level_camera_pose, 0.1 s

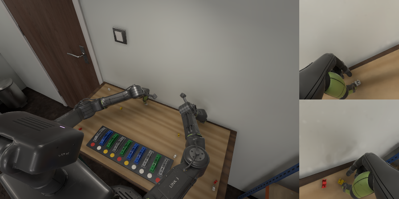R 282 831 584, 1 98 18, 98 -5 21, 9, tips 15 30 124, 16 64 126, 6 44 75, -10 40 67, -21 39 59. L -34 830 739, 2 100 5, -29 5 -96, 9, tips 15 -30 125, 15 -64 126, 6 -44 75, -10 -40 66, -22 -39 60. Base. Camera 883, -1 74 67, 100 1 0
R571708396501598518598495521009t500500500i500500500m500500500r500500500l500500500 L492707435502600505471505404009t500500500i500500500m500500500r500500500l500500500 B500500500

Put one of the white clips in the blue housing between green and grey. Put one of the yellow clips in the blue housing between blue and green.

L491707435502600505471505404009i501500500m499500499r499500500l500499499
